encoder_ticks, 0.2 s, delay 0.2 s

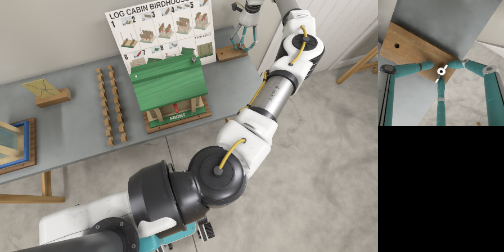R joints 87 61 -94 43 -86 83 -105, 594 -607 34, 0 0 -100, -5 -100 0, 34, tips 0 -24 200, 20 11 200, -20 12 200. Torso joints 363. Base. Camera 4 -156 792, 35 -9 -93, -33 -94 -3
3042,2739,978,2533,1071,2988,852,34,0,-24,200,20,11,200,-20,12,200,363,0,0,2048

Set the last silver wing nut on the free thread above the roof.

3038,2740,979,2534,1073,2984,848,25,0,-19,200,15,9,200,-16,9,199,363,0,0,2048
